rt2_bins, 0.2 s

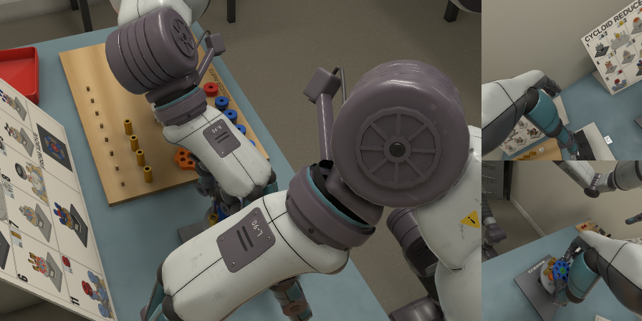R 626 41 891, -1 2 -100, -40 92 2, 29, tips 24 23 136, 25 91 135, 9 54 88. L 734 276 1047, 0 0 -100, -100 0 0, 119, tips 22 14 152, 30 -130 154, 6 -130 154. Camera 824 529 1538, -27 -65 -72, -93 37 1

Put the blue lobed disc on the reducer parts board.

0 128 128 130 128 128 128 225 128 129 126 128 127 128 128 128 127 128 128 128 128 128 128 0 128 128 128 128 128 128 128 128 128
